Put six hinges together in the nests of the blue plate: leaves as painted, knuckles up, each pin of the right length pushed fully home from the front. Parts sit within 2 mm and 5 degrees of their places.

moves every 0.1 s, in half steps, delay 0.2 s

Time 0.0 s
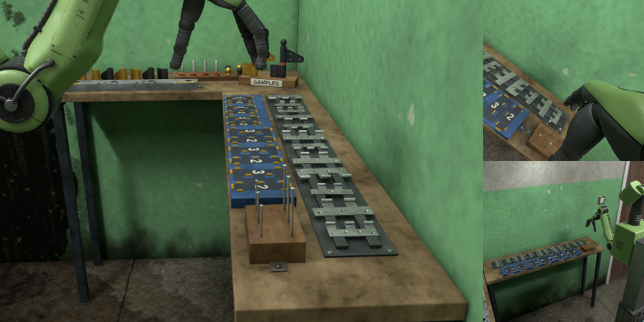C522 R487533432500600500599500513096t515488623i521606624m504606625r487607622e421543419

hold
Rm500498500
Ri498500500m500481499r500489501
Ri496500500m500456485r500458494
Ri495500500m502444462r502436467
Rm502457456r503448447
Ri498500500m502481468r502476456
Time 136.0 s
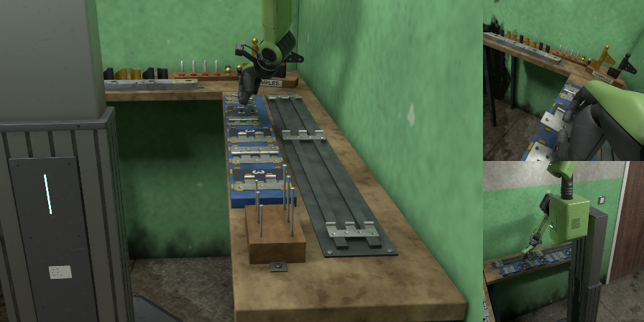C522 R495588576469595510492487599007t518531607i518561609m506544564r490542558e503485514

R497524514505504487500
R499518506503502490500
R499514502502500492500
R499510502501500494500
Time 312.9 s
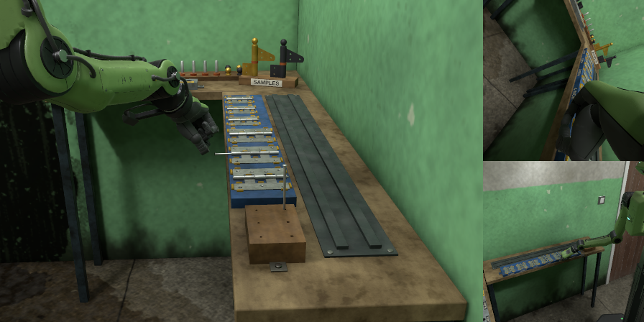C522 R479595498550587499501500600000t517540606i519551607m507544569r490541561e429530410

R516504499500504500500
R522500500500504500500t500502499
R526498502500506500500
R529498501500506500500i500498499
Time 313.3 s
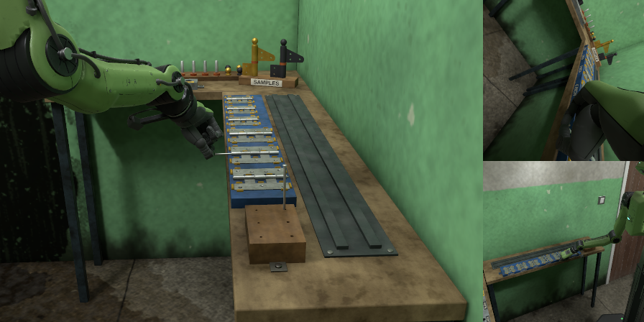C522 R482596498550587498504500600000t517540606i519551607m507544569r490541561e431530412

R529498501500506500500i501498499
R526498502500506500500
R520498501
R513498500500502500500i500498499
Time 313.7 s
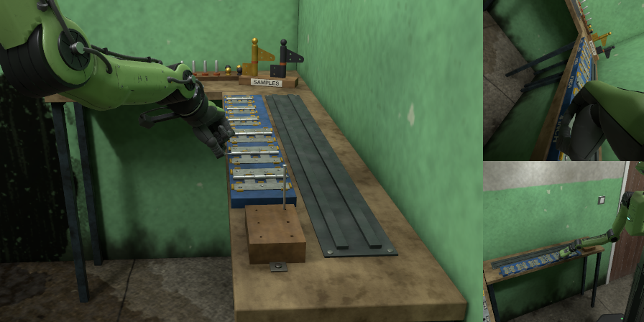C522 R488596499550587496508500600000t517540606i520551607m507544569r490541561e434529414

R509498500
R504500500
R503500499500500500500
hold
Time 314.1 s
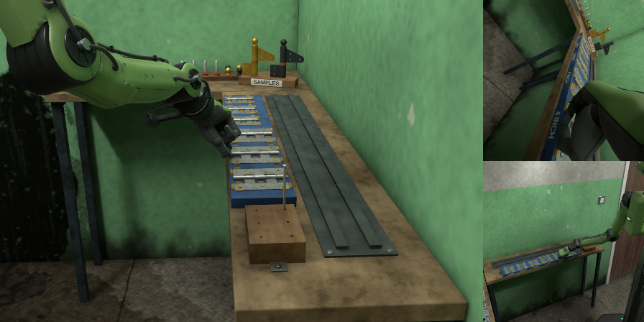C522 R490596499550587495509500600000t517540606i520551607m507544569r490541561e435528415

R500500500
hold
hold
R496500500
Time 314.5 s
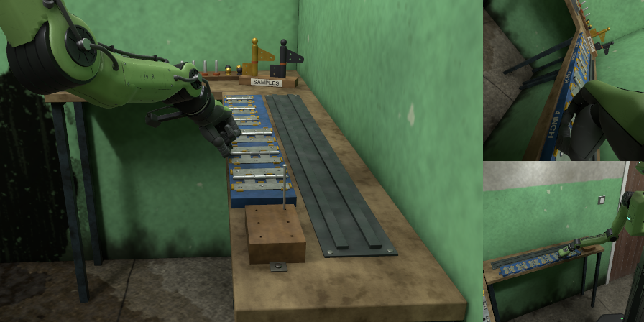C522 R490596499550587495510500600000t517540606i520551607m507544569r490541561e435528415

R488496501500498500500
R484486501
R485478494501496498500i500499499
R492476473506492492500t501498500i500503500m500500501r500500501
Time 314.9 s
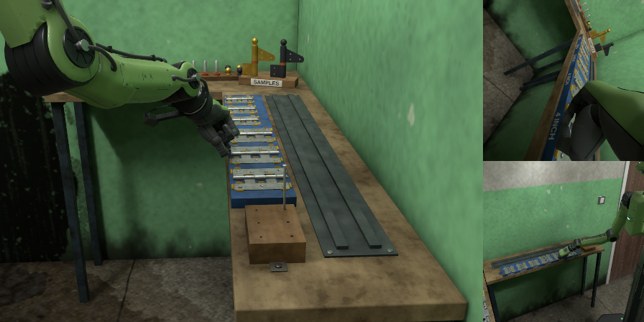C522 R488594499550587496508500600000t517540606i519551607m507544569r490541561e434529414

R502476449511484483500t500494501i499509501m500499503r500499504
R511478413518470471500t500491501i498512501m500499504r500499505
R517482385522456462500m500500505
R519484372523448460500i499505500r500500502
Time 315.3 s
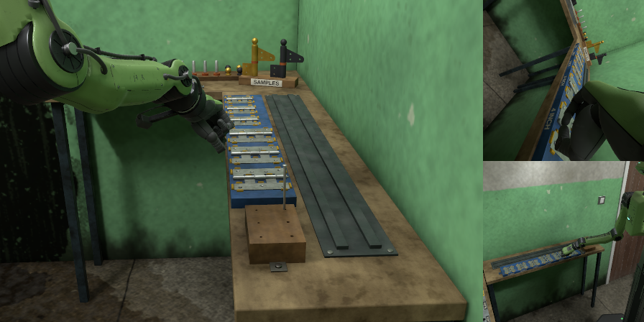C522 R489589488560579509495492600001t517535607i519559608m507543571r490540564e435527396

R520482375519444463500t500498500
R524480377516444465500
R529478380513446466500
R533474380511450470500
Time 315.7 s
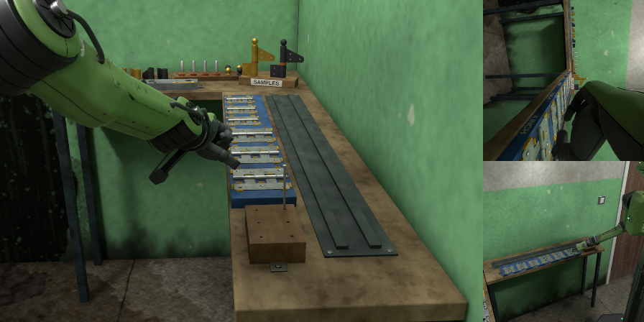C522 R493584462568557546453485587008t517530607i518564608m507543574r490540566e445513370

R537466382510456472500
R541460386509462473500
R542454393509466473500
R543452405508474475500
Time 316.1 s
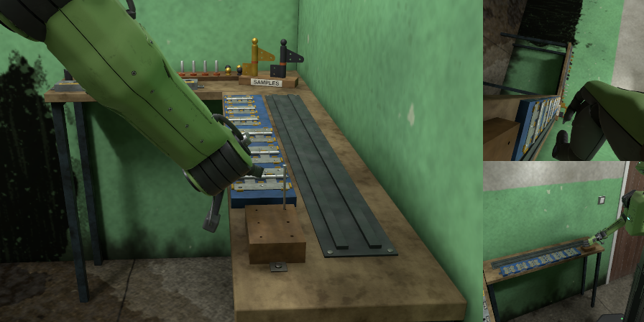C522 R500576438558539572424493565008t517530607i518564608m507543574r490540566e455500363

R540456419509480478500
R532464440509488482500t500501500
R524476458508494489500
R515488481
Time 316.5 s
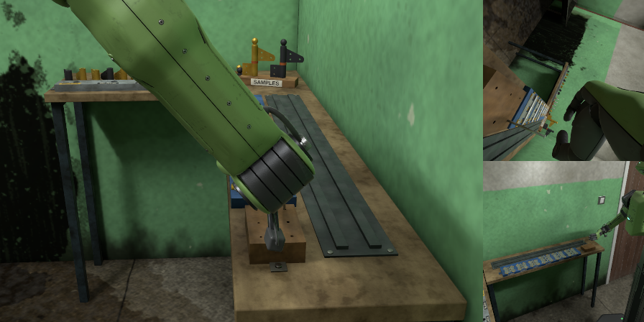C522 R507566420550525583414502551008t517530607i518564608m507543574r490540566e460495364

hold
R500500500501500498500
hold
hold
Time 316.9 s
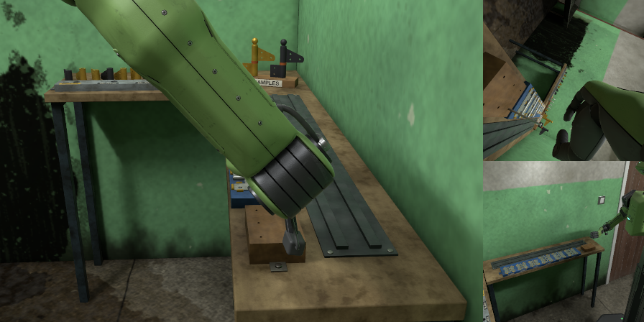C522 R509564418550522584414503551008t517531607i518564608m507543574r490540566e461495364

R499508506500504500500
R497518514500506500500
R493526521500510500500
R492532528500512500500
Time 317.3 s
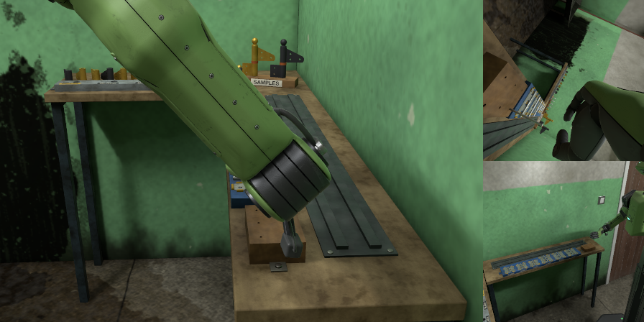C522 R509566419552522582415503553008t517531607i518564608m507543574r490540566e460497365

R492534532500514500500
R497530532498514499500
R502522526498510499500
R507514522499508502500
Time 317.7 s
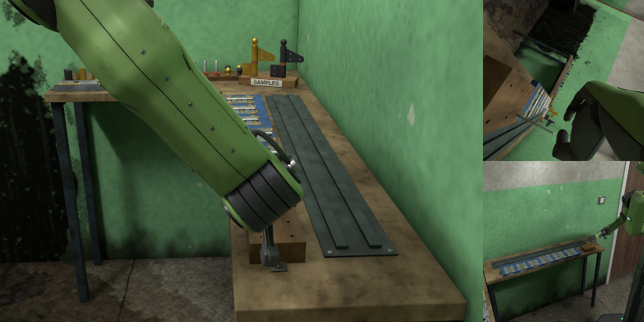C522 R508573425560521577421504561008t517531607i518564608m507543574r490540566e456502366

R512510520499508502500
R517508520500508500500
R517504520500506500500
R514502516500506500500
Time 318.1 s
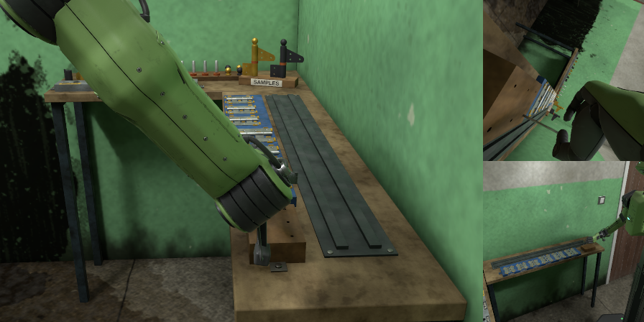C522 R511575430565522573425504566008t517531607i518564608m507543574r490540566e455505369

R511500513
R507500508500502500500
hold
hold
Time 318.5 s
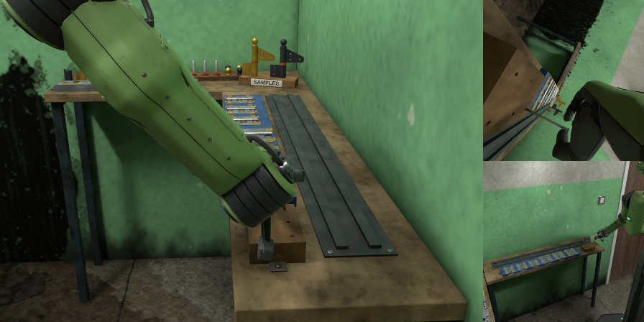C522 R513576433567522571427504568008t517531607i518564608m507543574r490540566e456505371

Rt500503500i500496500
Rt500504500i500495500
hold
Ri501495500
Rt500502500i501495500
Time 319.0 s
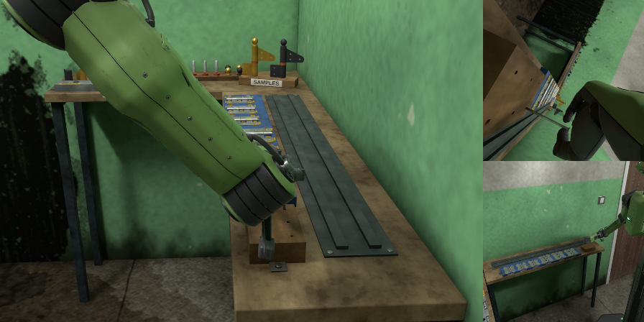C522 R513576433567522570427504569002t517534607i518560608m507543574r490540566e456505371

Ri501495500
Rt500502500i500495500
Rt500503499i500496499
hold
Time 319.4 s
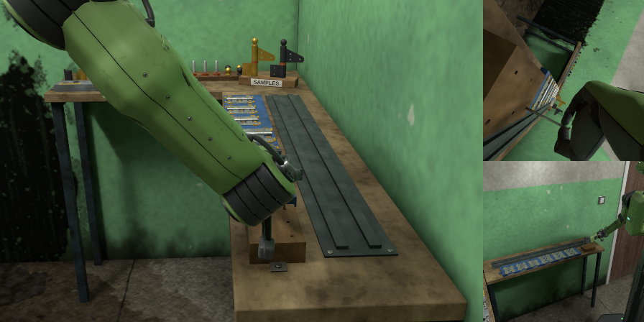C522 R513576433567522570427504569000t517536607i519554608m507543574r490540566e456505371

Rt500504500
Rt500500499
Rt501505497i501494496m500500498r500500498
Rt501509494i502490493m500500497r500500497
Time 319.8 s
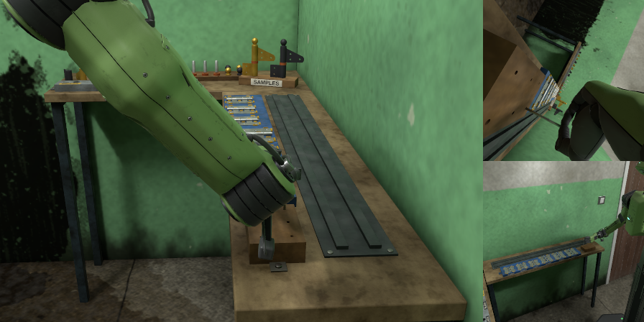C522 R513576433567522570427504569000t517539607i519553608m507543574r490540566e456505371

Rt501511494i502489493m500500497
Ri502489493m500500497r500500497
R500498500m500500497r500500497
R500494500500498500500m500500497
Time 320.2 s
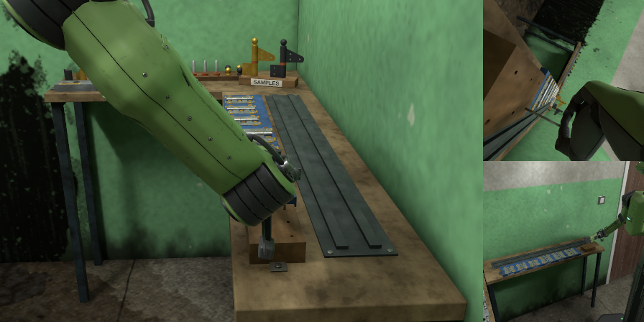C522 R513576433567522571427503568000t518539606i520552608m507543571r490540563e456505371

R500486500500494500500m500500497r500500497
R500476500500490500500
R501470498500488500500t502511493m500500497r500501497
R501464498500486500500
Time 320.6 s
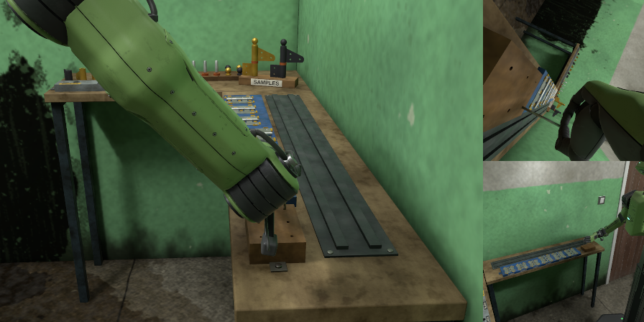C522 R513573433564522573424503565000t518539606i520552608m507543567r490540559e457503370

R501462503499486502500m500500497r500501498
R501470523500492513500
R499480545502500530500
R497494571501514550500m500501498r500501499
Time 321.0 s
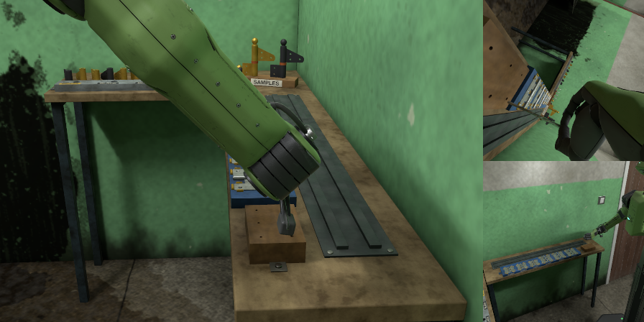C522 R513565436556526579419497559000t518539606i520552608m507544564r490542557e462497368

R494506585500526565500
R491516586500532572500
R489520578500536574500
R488522570500538574500
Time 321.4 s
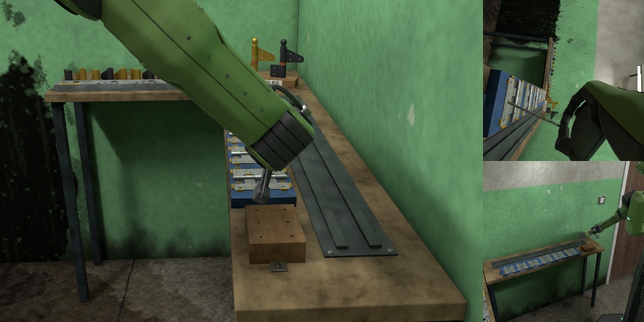C522 R512567451552549570438466570000t518539606i520552608m507544563r490542556e462500372

R487522563501540571500
R486522558502542569500
R485522555502544569500
R485520551505546568500
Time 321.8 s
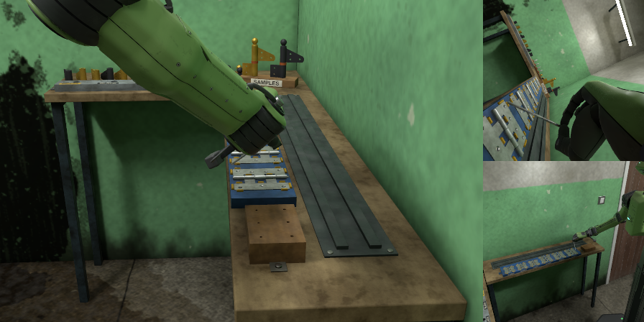C522 R509573465538573557487444582000t518539606i520552608m507545562r490542556e458507376

R482520547506546566500
R481520544507548565500
R480518542509550565500
R479516541510552564500
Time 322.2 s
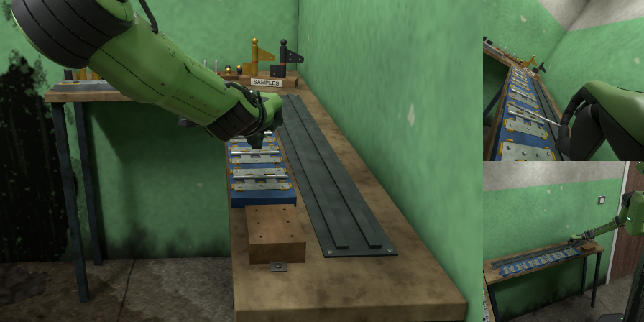C522 R504578475516585551544448573000t518539606i520552608m507545562r490542556e453513381

R477516540511552562500
R476514537511552560500
R474514536512554558500
R473512535512556558500
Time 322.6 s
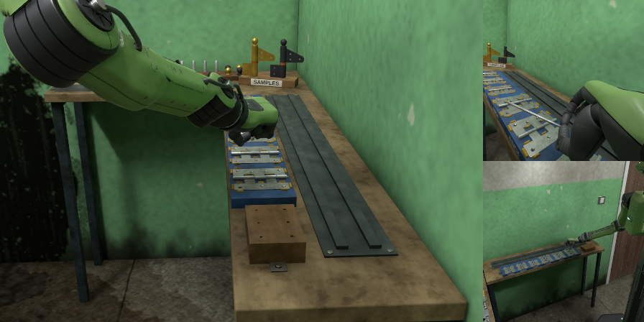C522 R499582484496583556587475543000t518539606i520552608m507545562r490542556e448519387

R471510534513558557500
R468508535514558555500
R465510536514558555500
R461508536513560552500
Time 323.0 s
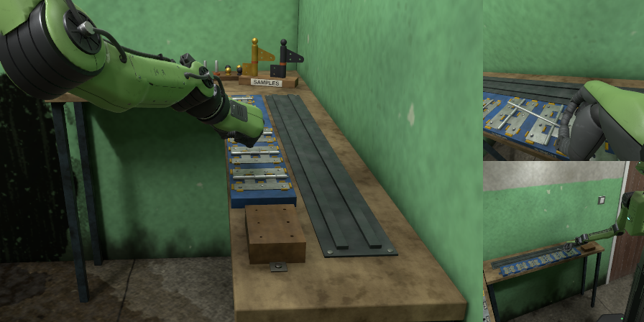C522 R492584492489572568599514501000t518539606i520552608m507545562r490542556e441525396

R456508536513560552500
R451510538513562552500
R446512539512562551500
R440512541510562550500
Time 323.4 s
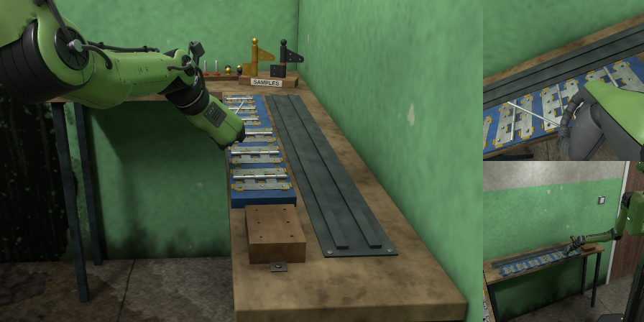C522 R483585501497561579577552463000t518539606i520552608m507545562r490542556e434529407

R434512540508562549500
R430510538505558546500
R431510536504552540500
R442508528502540530500
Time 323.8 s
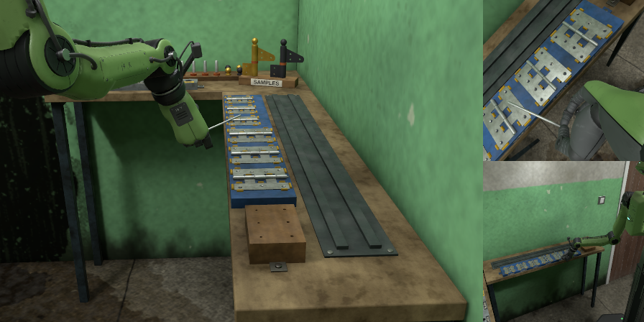C522 R470588510513557581530576442000t518539606i520552608m507545562r490542556e425531420

R456504520501528521500
R474502511501514512500
hold
hold
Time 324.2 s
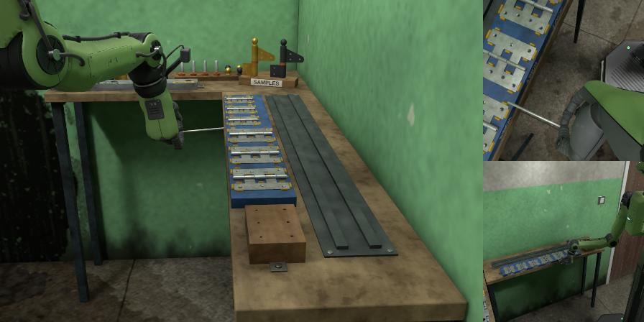C522 R461589514521559578503579439000t518539606i520552608m507545562r490542556e420531427

R500500500
B501500500
B510500503
B525500506
B539500509
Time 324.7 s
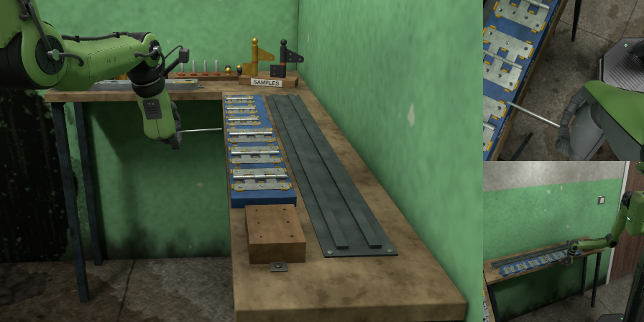C522 R461589515521559578503579439000t518539606i520552608m507545562r490542556e421531429

B545500510
B542500511
B531500508
R496494491500500500500 B514500504
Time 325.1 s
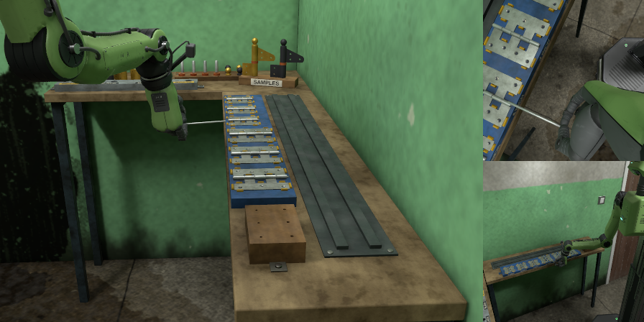C522 R464589537518559578505579439000t518539606i520552608m507545562r490542556e426531447

hold
R497494489
hold
hold
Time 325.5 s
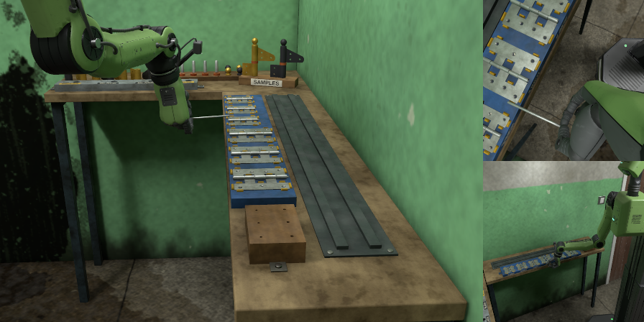C522 R464589540517559579505579439000t518539606i520552608m507545562r490542556e427531451

hold
hold
hold
R497502489497500501500
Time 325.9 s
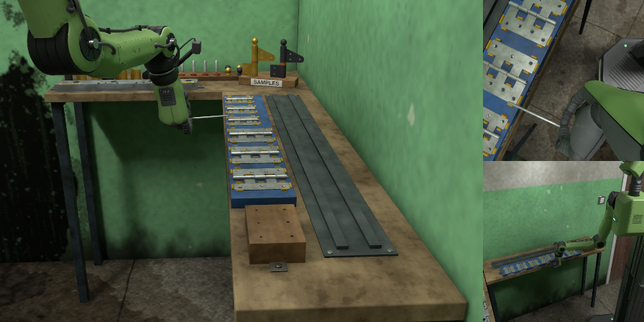C522 R464589540517559579505579439000t518539606i520552608m507545562r490542556e427531451

R495508484492502503500
R492516476487502504500
R492518471484502505500
R494518472485502503500
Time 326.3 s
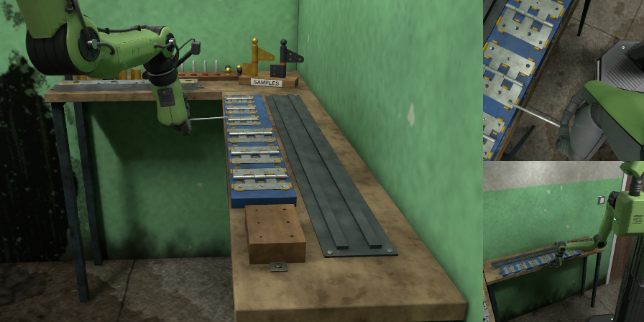C522 R463590537517563576504577436000t518539606i520552608m507545562r490542556e427531450

R499514479489502503500
R503512490492502503500
R504512497495500502500
R504510500
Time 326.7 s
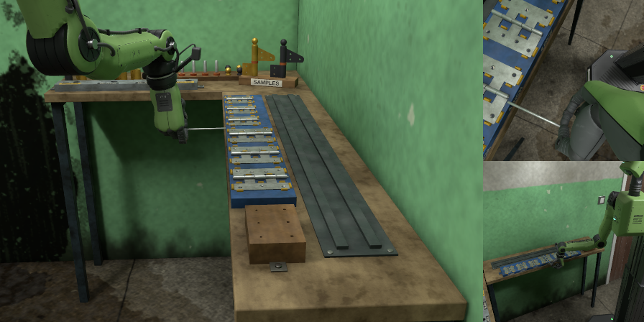C522 R462594531516570569500570429000t518539606i520552608m507545562r490542556e427531451

R504506500498500499500
R503502499
hold
hold
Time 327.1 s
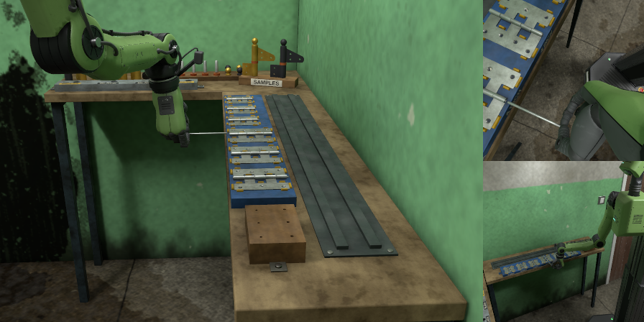C522 R463596531516572568500569427000t518539606i520552608m507545562r490542556e428530452

hold
R500500500t503511494m500501500r500501500
R502502501497500501500
R504502500
R506500501497500501500
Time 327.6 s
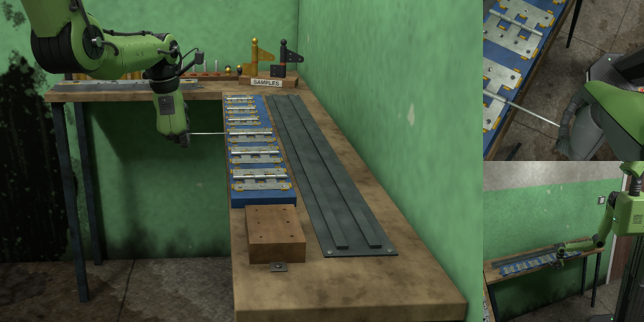C522 R463596531516572567500568427000t518539606i520552608m507545562r490543556e428530452

R511498501496500500500
R512498502496500500500
hold
R503500499
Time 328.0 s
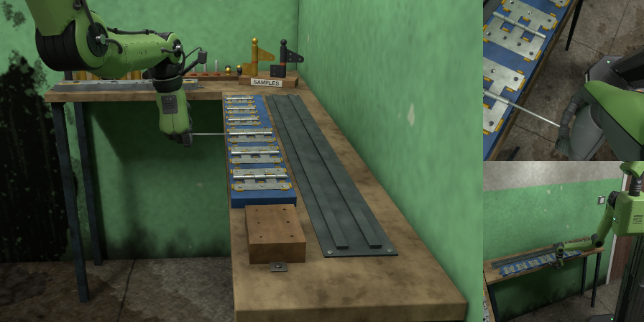C522 R465596531516574565500566425000t518539606i520552608m507545562r490543556e430529454

hold
hold
R509498500496500500500
R520498501491500500500
R529500504489500499500
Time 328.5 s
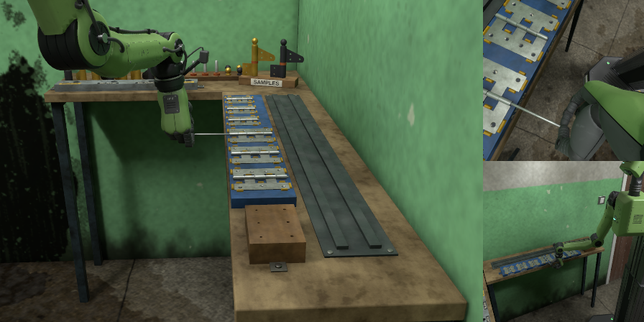C522 R466596531516575564500565424000t518539606i520552608m507545562r490543556e430529455

R537500503489500499500
R541498503488500498500
R542498502488500498500
R538498502489500499500
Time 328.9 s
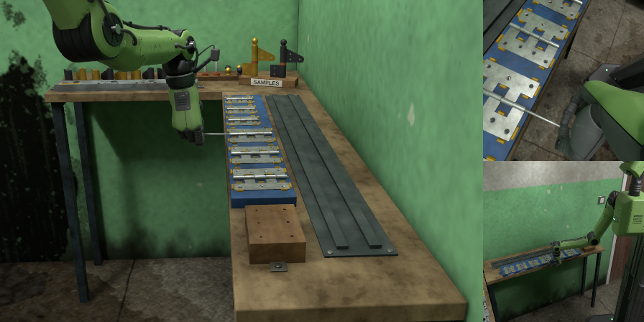C522 R474596532516580557500558419000t518539606i520552608m507545562r490543556e436526461

R530498502
R521498502496500500500
R514500498
R507500499498500499500
